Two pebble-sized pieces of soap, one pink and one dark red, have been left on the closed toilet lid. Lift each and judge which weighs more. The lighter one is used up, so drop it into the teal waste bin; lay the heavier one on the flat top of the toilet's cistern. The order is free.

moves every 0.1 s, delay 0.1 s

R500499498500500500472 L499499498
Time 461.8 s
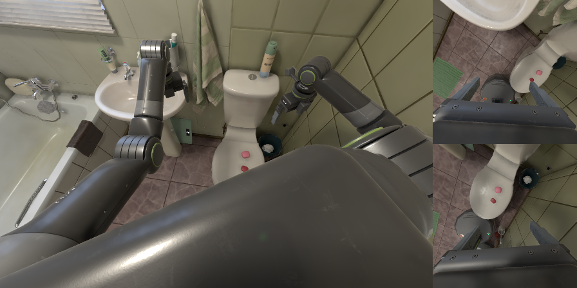C561 R567637353500600500593500538110e612594297 L454630367500600500593500538110e448594296

R498506500501500500500
R494517503502501500500
R490528505503502501500
R489536508505504502500
R487542509507505502500
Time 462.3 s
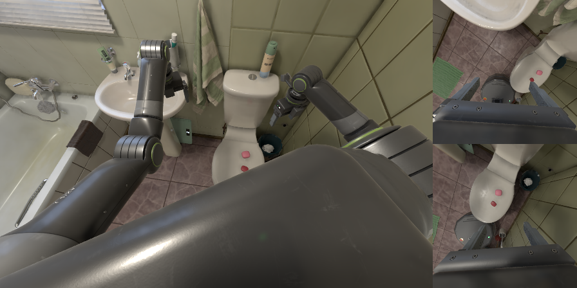C561 R565647355499600503593500536082e607602295 L454630367500600500593500538110e448594296

R486545509508505502500
R486547510508505502500
R486548510508505502500
R486547510509505502500
R486547511509505502500
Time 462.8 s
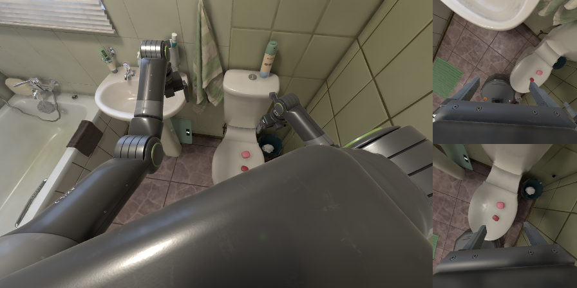C561 R557675362496598519597499525082e588622284 L454630367500600500593500538110e449594296

R486547511508505502500
R486546511508505503500
R487544510508504502500
R488540509507503501500
R490533507505502501500
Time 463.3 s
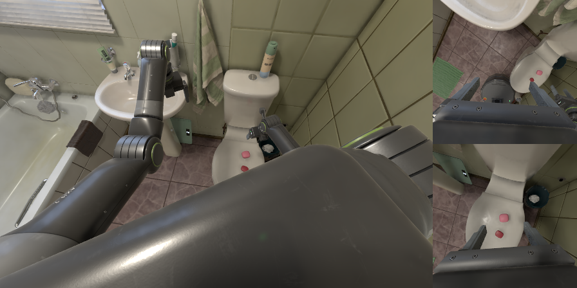C561 R550699368495595531598500518082e575628282 L454630367500600500593500538110e449593296

R492525505
R495515503
R498505501
R500500499500501500500
hold
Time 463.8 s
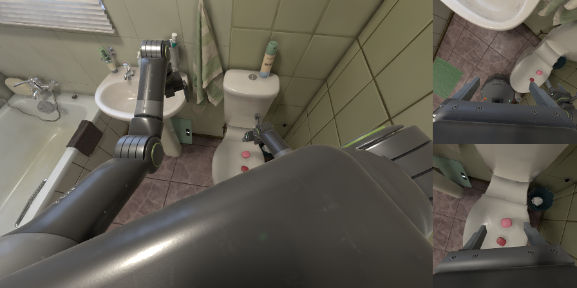C561 R547709370494594534599500517082e567630285 L454630367500600500593500538110e449593296

R500498499500500500500
R500500499 L500501498
R500505499e499506503 L499506498e499504502
R500512499e499514502 L499513498e498512502
R500518499e499519503 L499518498e498517502
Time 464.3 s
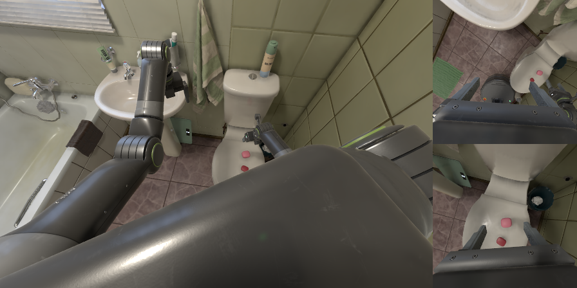C561 R548709370494594534599500516082e567629286 L454630367500600500593500538110e449593296

R500522499e498520504 L500522499e499519501
R499524499e497520504 L500524499e499519501
R499522499e497520504 L500523498e499519501
R500519499e498520503 L499520498e499518501
R500517499e500519502 L499517498e498517502
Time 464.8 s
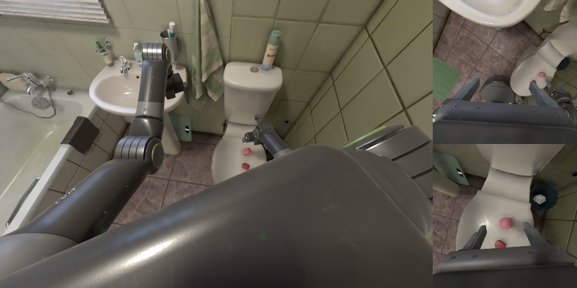C561 R548711370494594534599500516082e566629286 L454632367500600500593500538110e449593295

R500517499e499519503 L499517498e498517502
R500518499e499519503 L500518499e499517502
R500519499e499520503 L500519499e499518502
R499519500e499520503 L500519498e499519502
R499519499e499520503 L499519498e499519501
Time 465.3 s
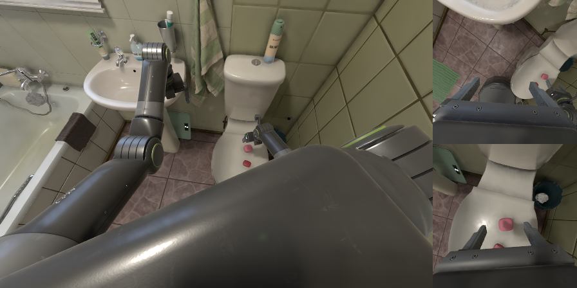C561 R548711370494594534599500516082e566630286 L454632367500600500593500538110e449594296

R500519499e499520502 L499520498e498518502
R500519499e499520502 L499520498e498518502
R500517499e500520502 L500517499e499518502
R499511499e502519501 L500511499e498515503
R500505499e501511501 L500505498
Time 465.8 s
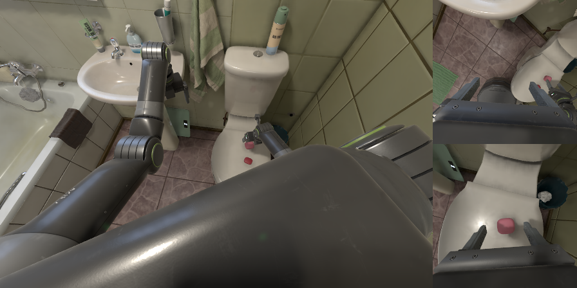C561 R547709370494594534599500516082e567630286 L454630367500600500593500538110e449593296

hold
hold
hold
hold
R499510499
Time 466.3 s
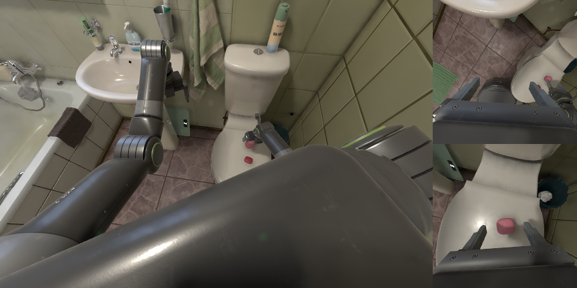C561 R548709370494594534599500516082e567630286 L454630367500600500593500538110e449593296

R500521499
R500527499
R499529499
R499525499
R500517499
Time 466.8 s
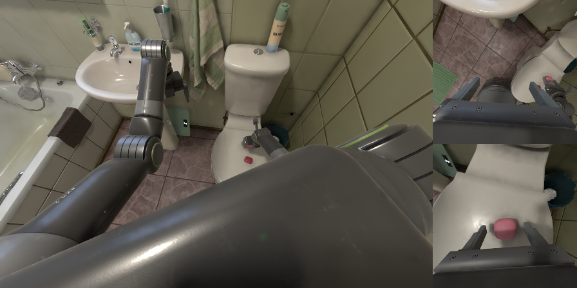C561 R548722370494594534599500516082e562630291 L454630367500600500593500538110e449593296

R500508499
hold
hold
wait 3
R499498498 L499499499
hold
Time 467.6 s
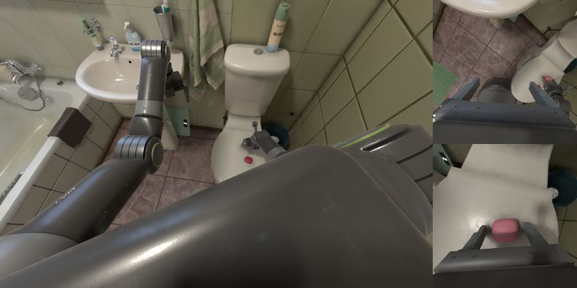C561 R548725370494594534599500516082e560629294 L454630367500600500593500538110e449593296

hold
hold
R500499499500500500468
hold
hold
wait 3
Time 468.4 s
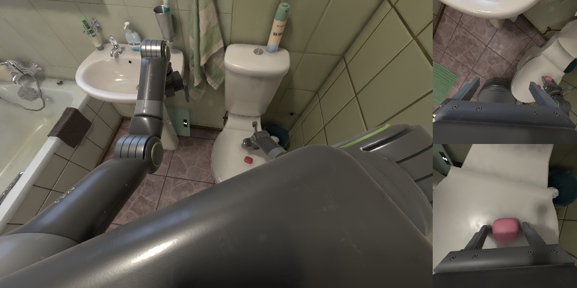C561 R548725370494594534599500516062e560629294 L454630367500600500593500538110e449593296

hold
hold
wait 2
R500489500
R500479499
R500474499
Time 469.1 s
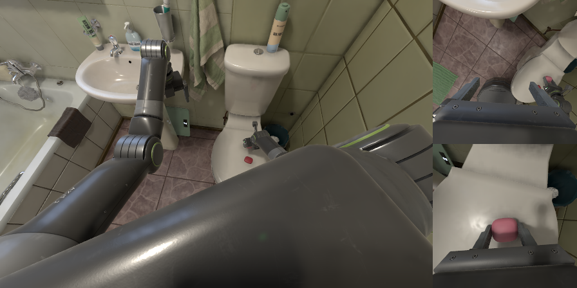C561 R548724370494594534599500516055e560629292 L454630367500600500593500538110e449593296

R500473499
R500475500
R500480500
R500489499
hold
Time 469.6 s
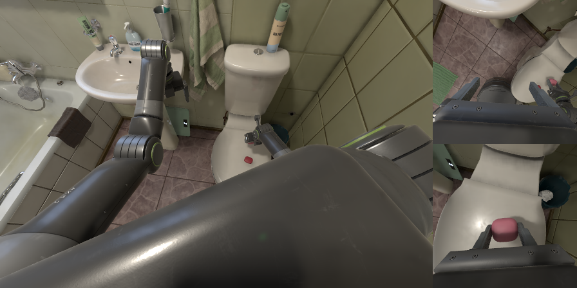C561 R548711370494594534599500516055e566630286 L454630367500600500593500538110e449593296

hold
hold
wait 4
R499486502
R498472505
R498461508
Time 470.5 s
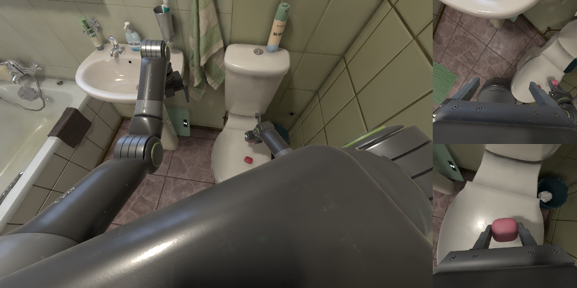C561 R547705371494594534599500516055e568630286 L454630367500600500593500538110e449593296

R497455509500501500500
R496450511
R496447512500501500500
R496447513500501500500
R496447514500501500500
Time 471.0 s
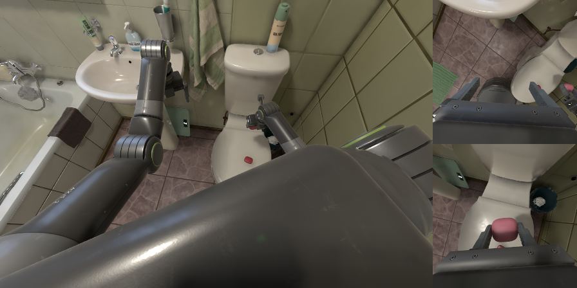C561 R546680377495594534599500515055e574627289 L454630367500600500593500538110e449593296

R496447515500501500500
R496448515500501500500
R495449516500501500500
R494449518500501500500
R494450520500501500500
